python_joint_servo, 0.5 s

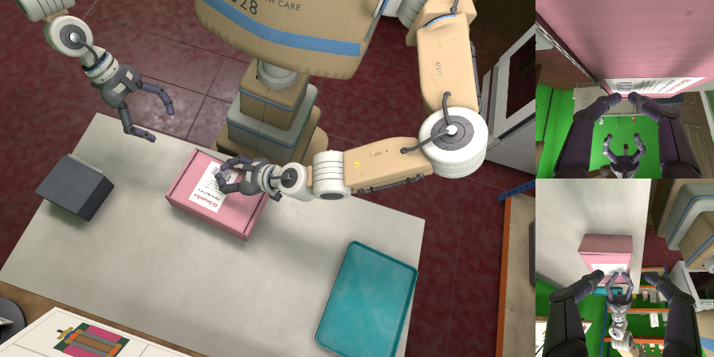R joints 102 49 -100 116 -52 16 -15, 372 -150 178, 2 56 -83, -100 4 0, 60, tips 0 -39 146, 0 38 147. L joints 92 26 -123 96 -11 16 -18, 391 10 92, -4 -77 -64, 100 -5 0, 8, tips 0 13 146, 0 -12 147. Torso joints 480. Base. Camera 650 189 854, -35 -9 -93, -39 92 6
right.servo_j([1.785, 0.856, -1.751, 2.019, -0.911, 0.282, -0.263])
right.gripper.move(0.060)
right.move_thumb(0.000, -0.039, 0.146)
right.move_index(0.000, 0.038, 0.147)
left.servo_j([1.609, 0.457, -2.145, 1.678, -0.184, 0.278, -0.317])
left.gripper.move(0.008)
left.move_thumb(0.000, 0.013, 0.146)
left.move_index(0.000, -0.012, 0.147)
torso.move(0.480)
base.move(0.000, 0.000, 0.000)

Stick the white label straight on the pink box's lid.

right.servo_j([1.785, 0.855, -1.751, 2.019, -0.911, 0.283, -0.263])
left.servo_j([1.583, 0.393, -2.119, 1.622, -0.195, 0.274, -0.299])
left.move_index(0.000, -0.013, 0.147)
